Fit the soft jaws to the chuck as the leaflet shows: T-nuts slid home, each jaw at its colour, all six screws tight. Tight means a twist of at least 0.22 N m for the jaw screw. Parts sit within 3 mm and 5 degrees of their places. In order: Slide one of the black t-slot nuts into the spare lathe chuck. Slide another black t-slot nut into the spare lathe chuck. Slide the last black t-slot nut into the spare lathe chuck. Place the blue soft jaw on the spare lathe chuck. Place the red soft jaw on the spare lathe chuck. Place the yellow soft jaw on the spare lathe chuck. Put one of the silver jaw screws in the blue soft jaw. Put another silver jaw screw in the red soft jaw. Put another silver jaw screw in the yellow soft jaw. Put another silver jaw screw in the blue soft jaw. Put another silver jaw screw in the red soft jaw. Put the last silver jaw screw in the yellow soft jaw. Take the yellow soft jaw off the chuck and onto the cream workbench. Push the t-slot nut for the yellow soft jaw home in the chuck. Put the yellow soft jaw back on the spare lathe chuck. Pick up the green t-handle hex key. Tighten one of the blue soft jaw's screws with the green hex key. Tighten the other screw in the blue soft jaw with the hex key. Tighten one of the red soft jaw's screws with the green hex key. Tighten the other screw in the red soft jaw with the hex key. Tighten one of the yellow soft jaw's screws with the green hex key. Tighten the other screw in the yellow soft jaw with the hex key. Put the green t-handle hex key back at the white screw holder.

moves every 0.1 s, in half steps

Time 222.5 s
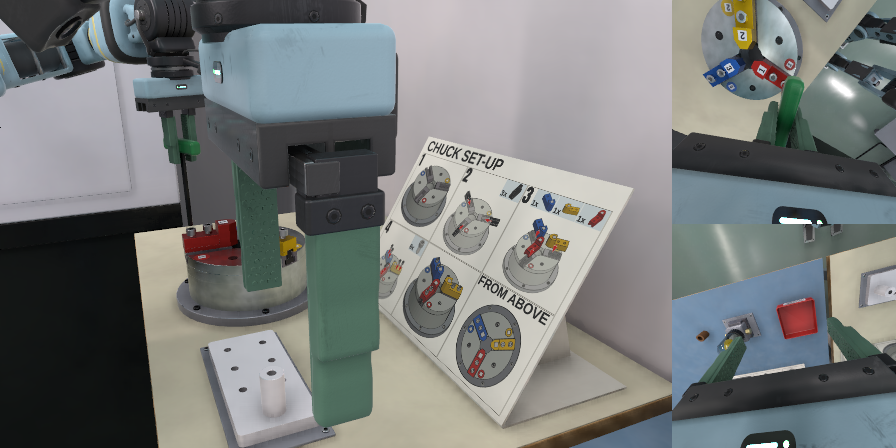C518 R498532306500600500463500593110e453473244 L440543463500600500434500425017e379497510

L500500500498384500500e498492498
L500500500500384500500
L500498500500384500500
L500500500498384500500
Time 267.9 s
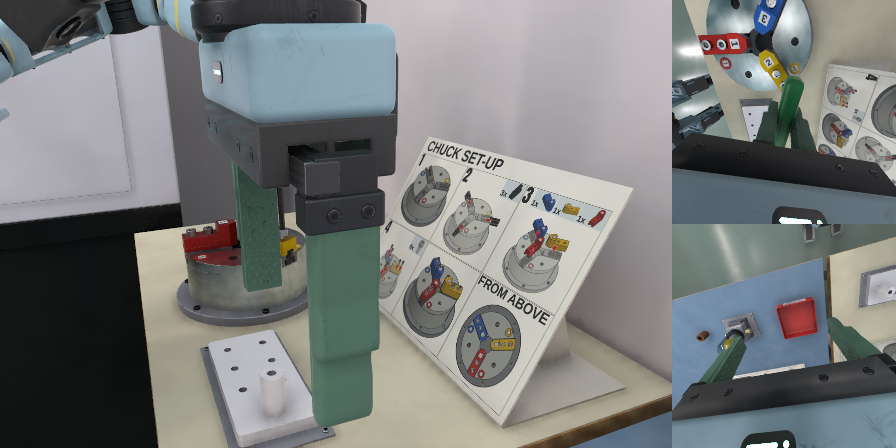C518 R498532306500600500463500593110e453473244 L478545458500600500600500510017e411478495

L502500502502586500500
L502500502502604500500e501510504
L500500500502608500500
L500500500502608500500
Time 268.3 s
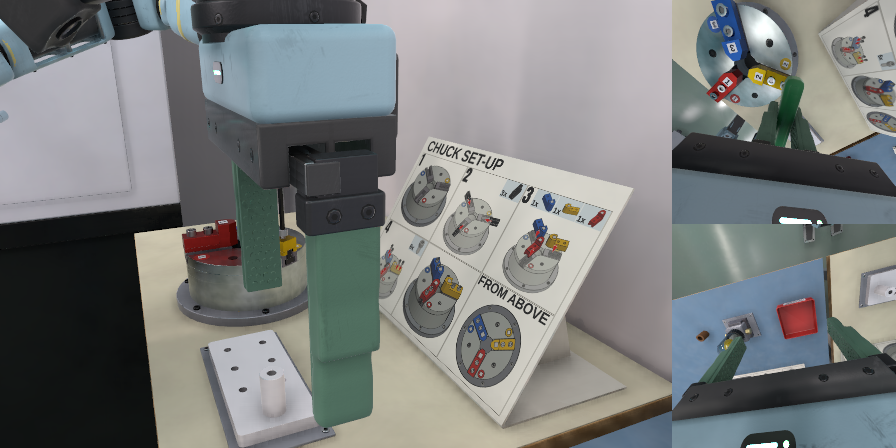C518 R498532306500600500463500593110e453473244 L479545458500600500580500441017e412481495

L500500500502608500500e501510504
L500500500500606500500
L500500500500606500500
L500500500502608498500e498508502
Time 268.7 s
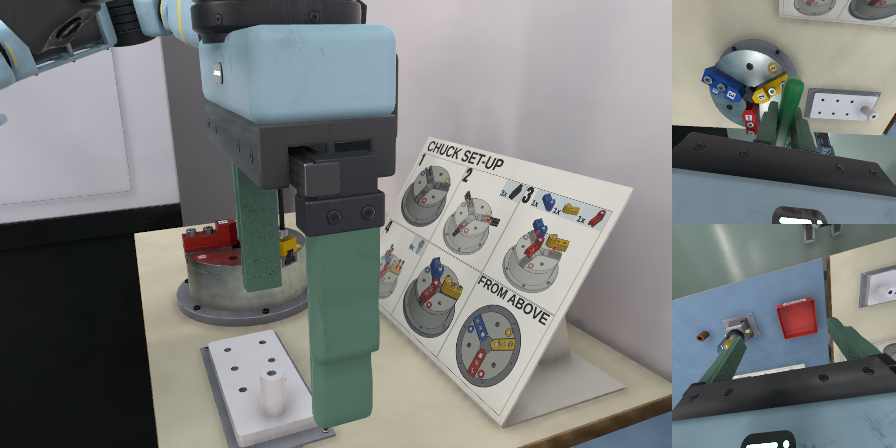C518 R498532306500600500463500593110e453473244 L479545458500600500511500401017e412484496

L498500500502608498500
L500500500502606500500
L500500500500606500500
L500500500500606500500e500508502
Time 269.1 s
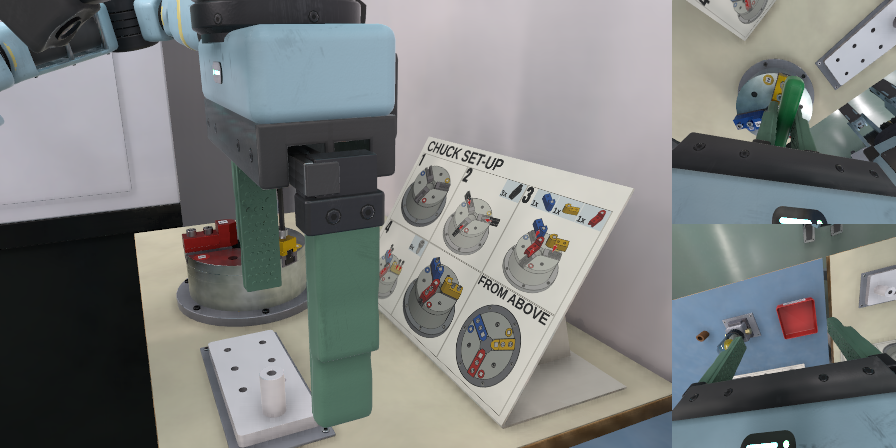C518 R498532306500600500463500593110e453473244 L478545458500600500435500424017e412487497

L500500500502608500500
L498500498502608500500
L498500498502606500500
L498500500500606500500e500504502
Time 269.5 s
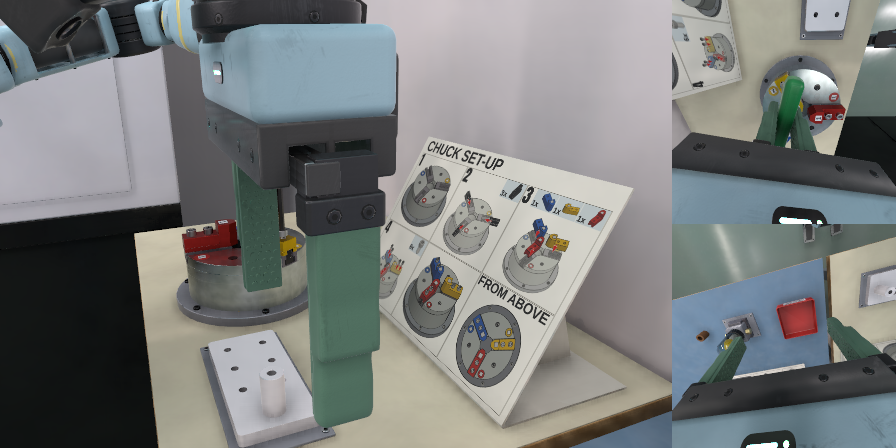C518 R498532306500600500463500593110e453473244 L478545457501600500400501496017e412489498

L498500500500608502500
L498500500502608502500
L498500500502608500500
L498500502500608500500e500506500
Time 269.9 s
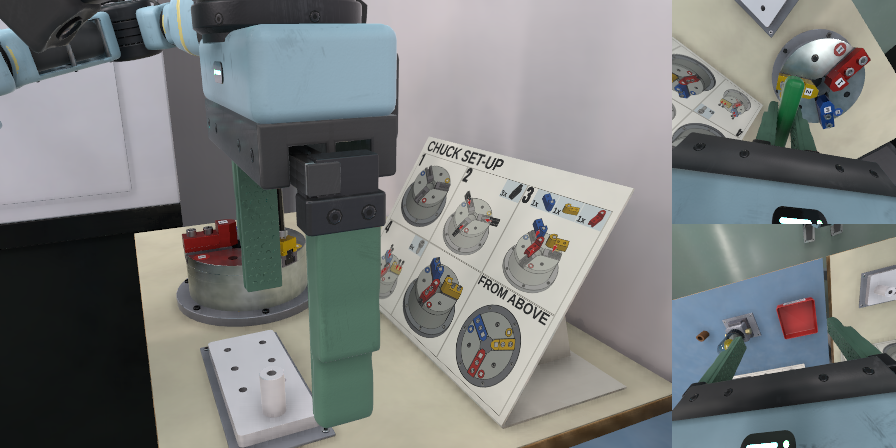C518 R498532306500600500463500593110e453473244 L478545457501600500430500571017e412491498

L498500502500606502500
L500500500502606502500
L500498500502600502500
L498490500502562502500
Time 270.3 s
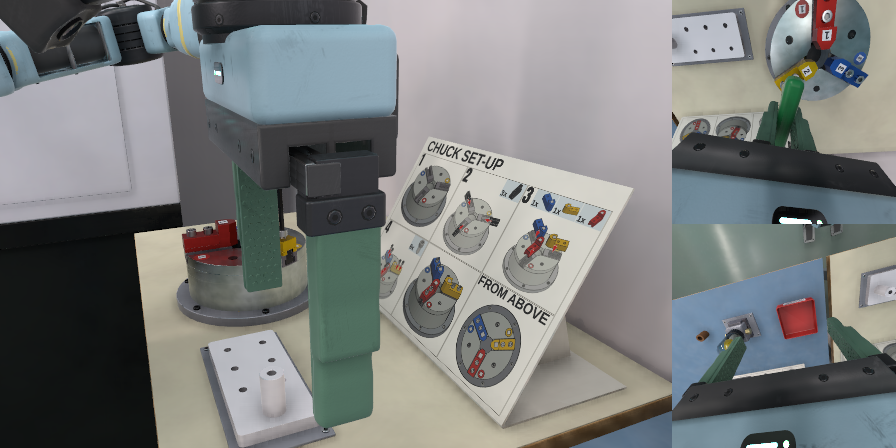C518 R498532306500600500463500593110e453473244 L478545458500600500502500600017e412493498

L498482500500514500500e500486498
L498484500500454500500e498482498
L500494500500406500500e500488498
L502500500498388500500
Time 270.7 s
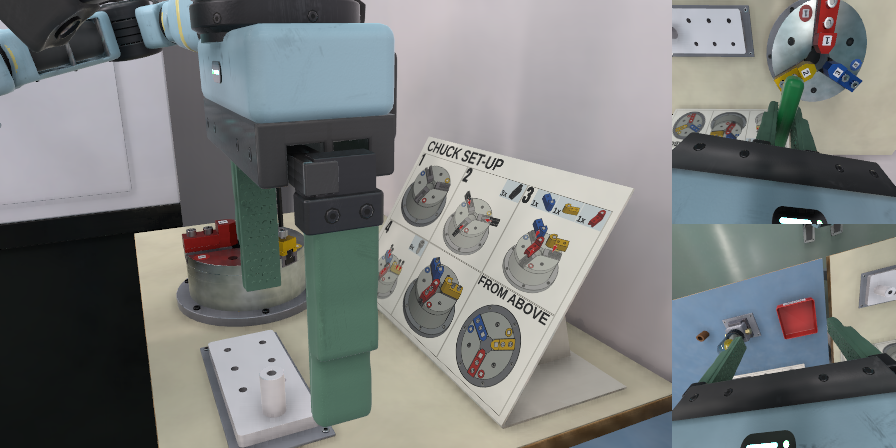C518 R497532306500600500463500593110e453473244 L478543458500600501474499597017e412490498

L502500500498386500500
L500500500498386500500e498488498
L500498500500386500500
L500498498500384500500
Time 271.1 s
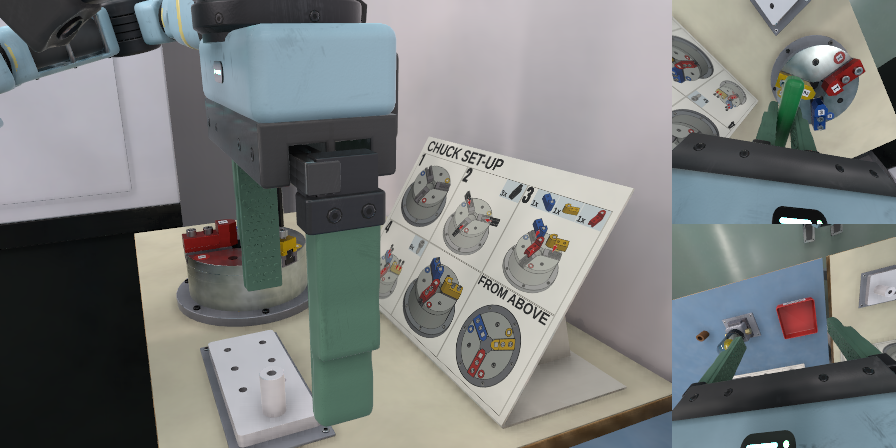C518 R498532306500600500463500593110e453473244 L478543458500600500409500542017e412488497

L500500498498384500500
L500498500498386500500e498486498
L500498500500384500500
L500500500500384500500
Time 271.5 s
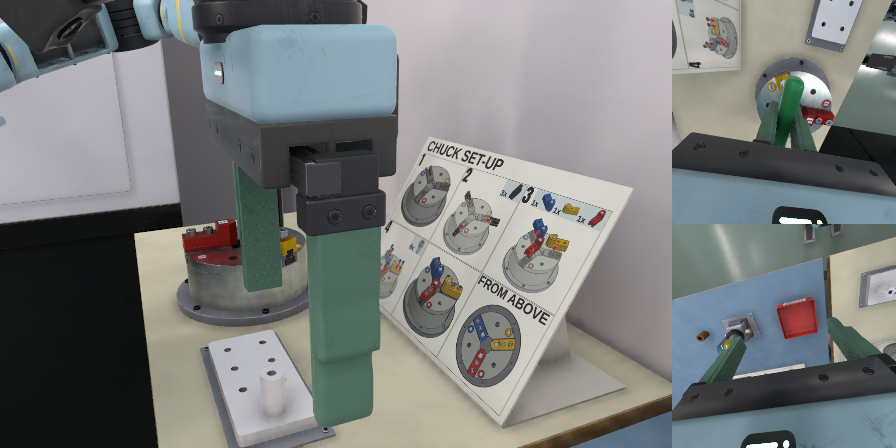C518 R498532306500600500463500593110e453473244 L478543458500600500410500456017e412486497

L502500500498386500500e497486496
L500500500498384500500
L500498500500384500500
L500500500500386500500
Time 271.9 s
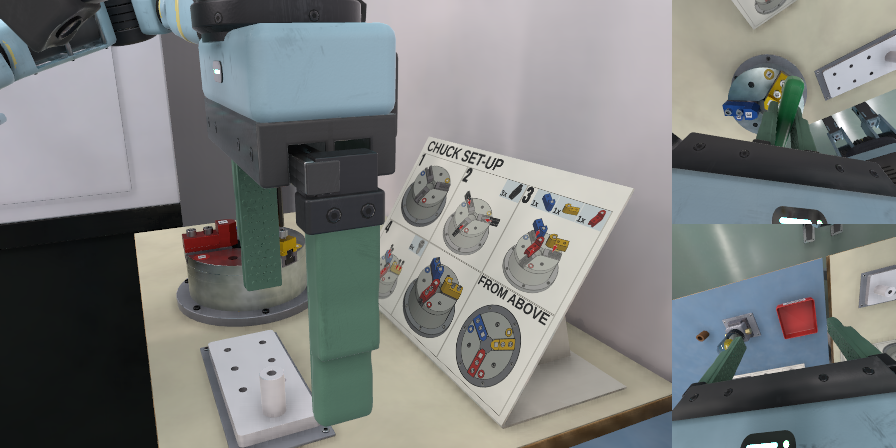C518 R498532306500600500463500593110e453473244 L478543458500600500477500403017e411483496

L502498500500384500500e499484494
L500498500498384500500
L500498500498384500500
L500502502498384502500e501484494
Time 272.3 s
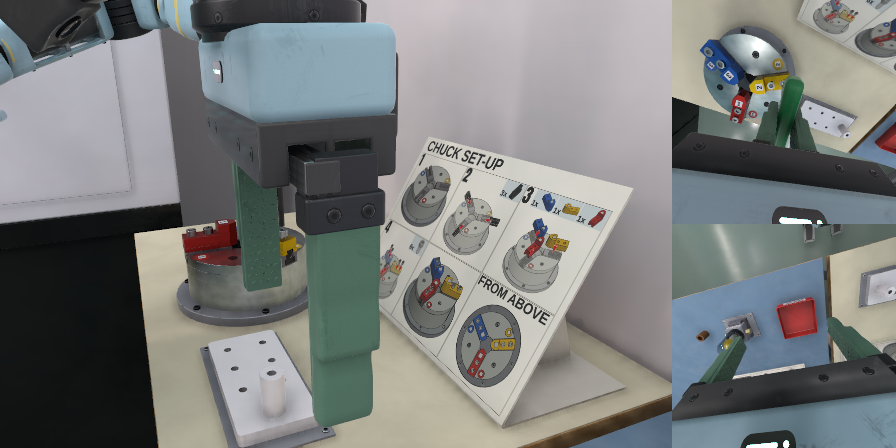C518 R498532306500600500463500593110e453473244 L478543458500600500561500421017e411480495

L502500502500386500500
L500500500500386500500
L500500500498384500500
L500502500498384500500e499480492
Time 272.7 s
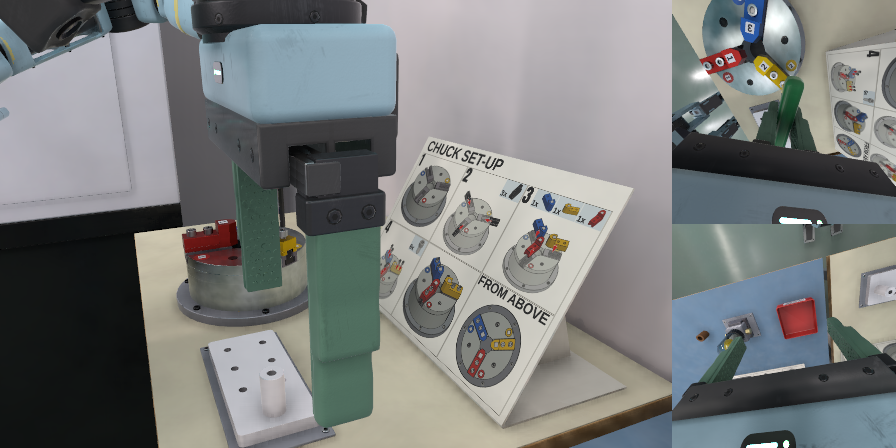C518 R498532306500600500463500593110e453473244 L479543458500600500600500498017e411477494

L498504500498392500500
L498504500500434500500
L500504500500478500500
L502506500
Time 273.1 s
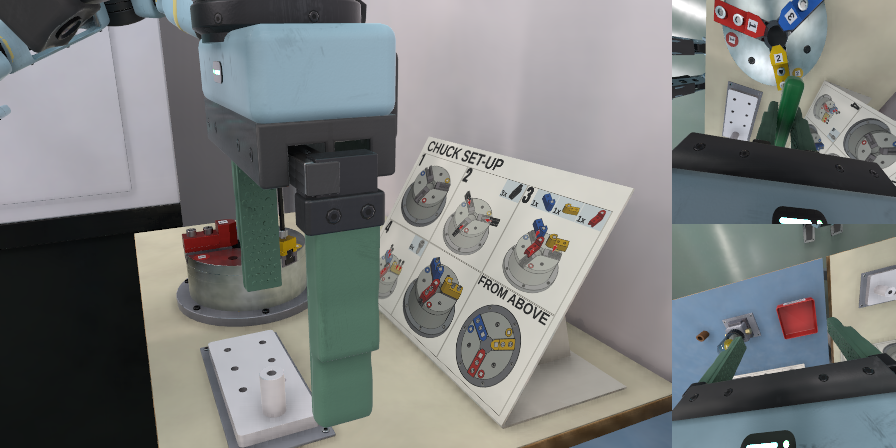C518 R498532306500600500463500593110e453473244 L478544458500600500588500547017e411475493

L500508500
L500506500
hold
hold
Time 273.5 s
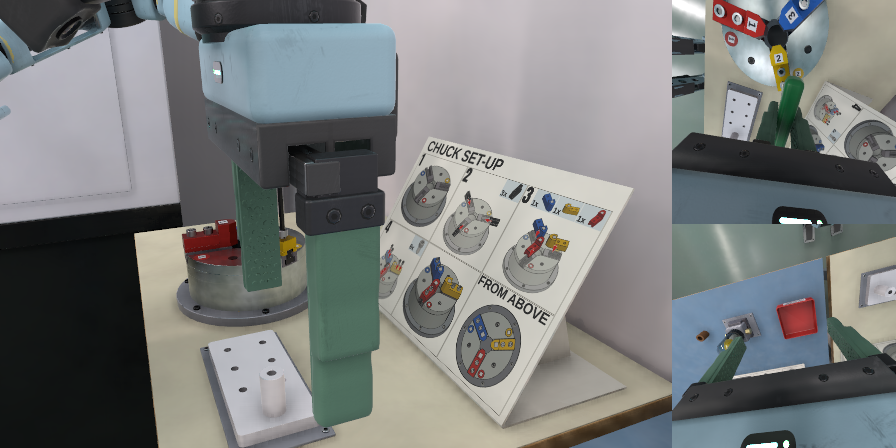C518 R498532306500600500463500593110e453473244 L478545458500600500588500547017e411475493

L500500500502548500500
L500500500502598500500
L500500502500614500500
L500500502500614500500e499512506
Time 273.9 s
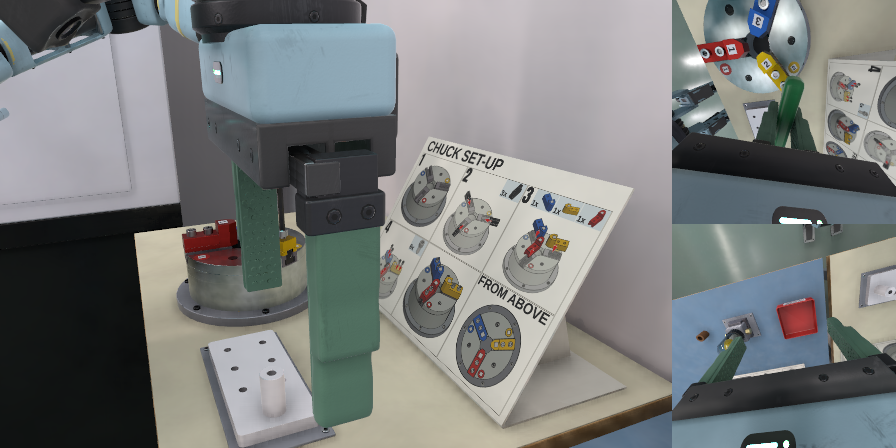C518 R498532306500600500463500593110e453473244 L478545458500600500600500490017e411478495

L500500500502614498500
L500500500502614498500
L500500500502616500500
L500500500502616500500e502510502
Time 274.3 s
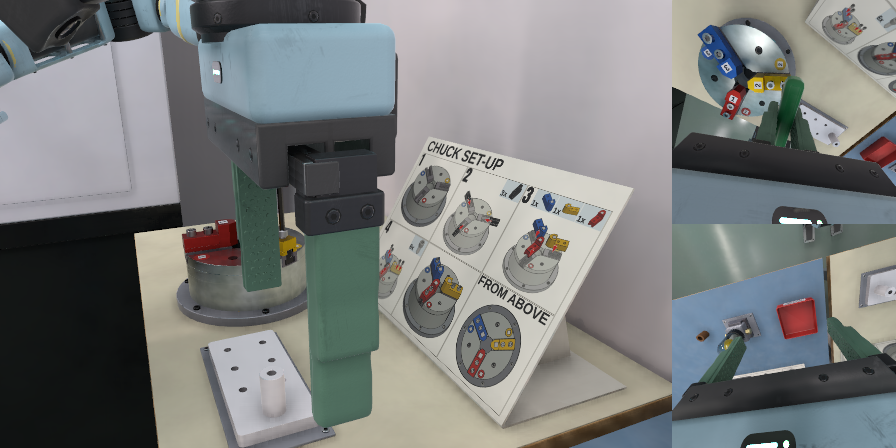C518 R498532306500600500463500593110e453473244 L478545458500600500556500417017e412482496

L500500500502614500500
L500500500502614500500
L500500500502616500500
L500500500502616500500e500508502
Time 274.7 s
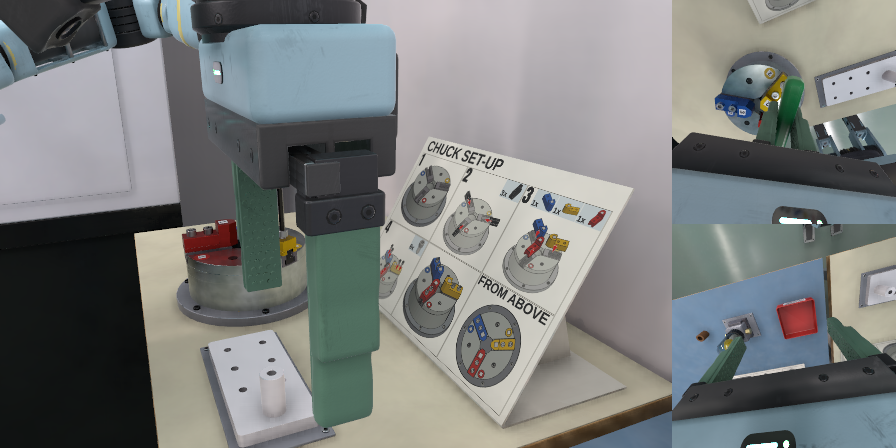C518 R498532306500600500463500593110e453473244 L478545458500600500471500404017e412485497

L500500500500614500500
L500500500500614500500
L498500500502616500500e501508504
L498500500502616500500
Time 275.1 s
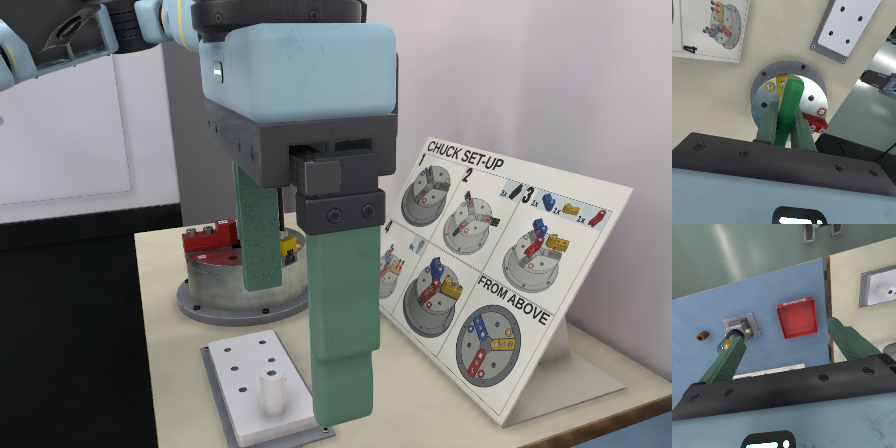C518 R498532306500600500463500593110e453473244 L478545457500600500408500461017e412487497

L498500500502614500500
L498500500502614500500e498508502
L500500500502616500500
L500500500502616502500
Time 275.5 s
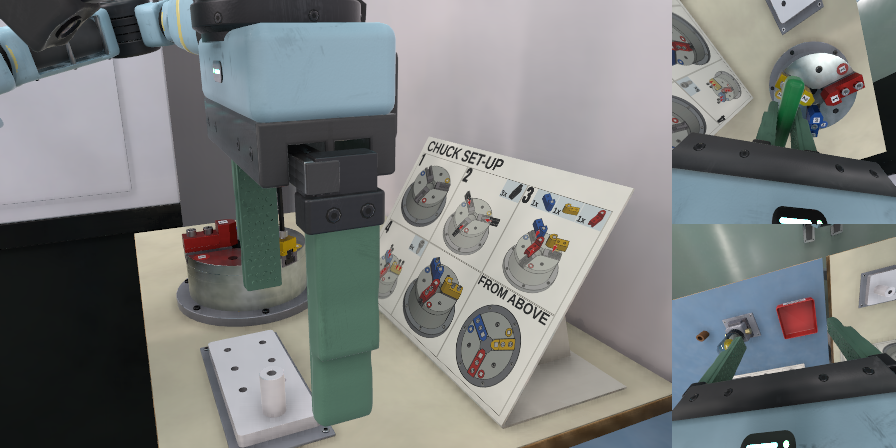C518 R498532306500600500463500593110e453473244 L478545457501600500412501547017e412489498

L498500500502614502500e502506500
L498500502502614502500
L498500502500616502500
L498500502500608502500e500506502
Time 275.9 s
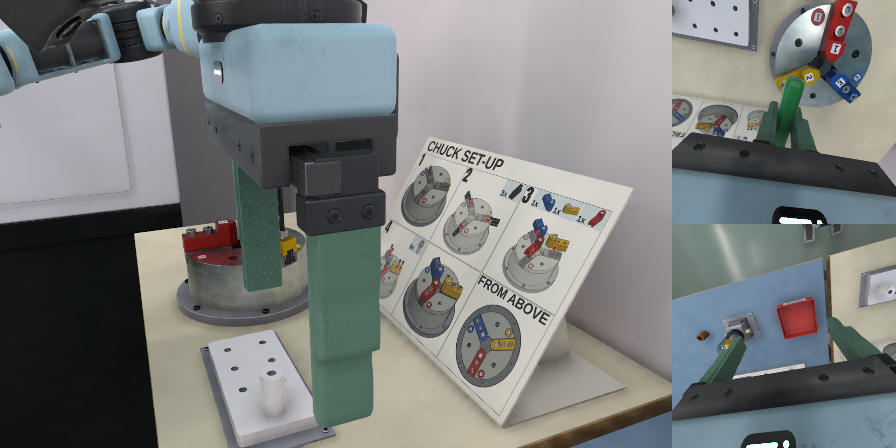C518 R498532306500600500463500593110e453473244 L478545458500600500480500598017e412491498

L498490500502566500500
L498482500502514502500
L500484500500454502500
L502494500498408500500
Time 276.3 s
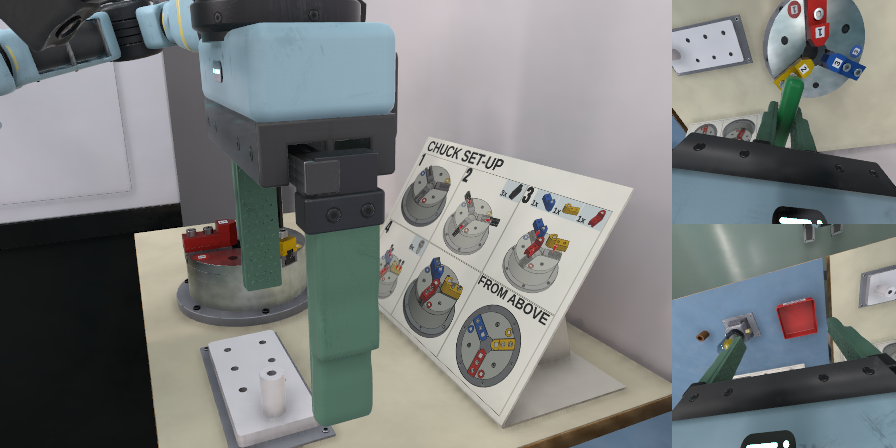C518 R498532306500600500463500593110e453473244 L478543458500600500493500600017e412490498

L502500500500390500500e498490498
L500500500500386500500
L500498498498384500500
L500500500498384500500e496488499
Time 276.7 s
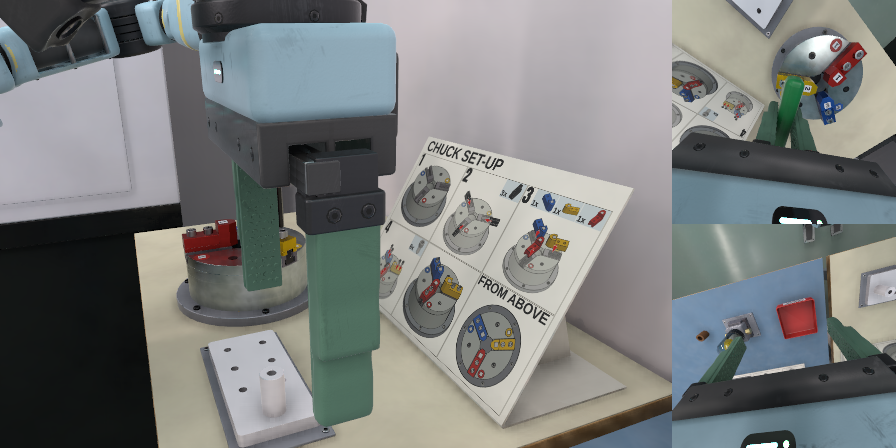C518 R498532306500600500463500593110e453473244 L478543458500600500419500559017e412489498

L500500500500386500500
L500498498500386500500
L500500498498384500500e498488498
L500500500500384500500
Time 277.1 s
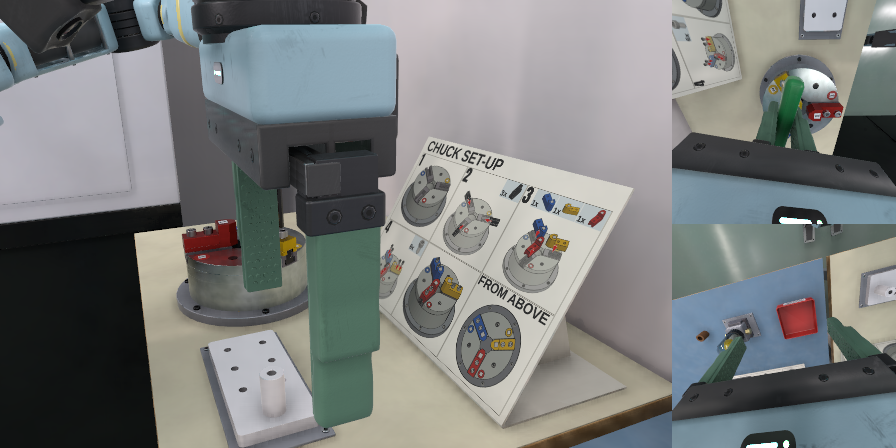C518 R498532306500600500463500593110e453473244 L478543458500600500403500475017e412486497

L500498500500386500500
L500498500498386500500
L500500500498384500500e497484496
L500500500500384500500
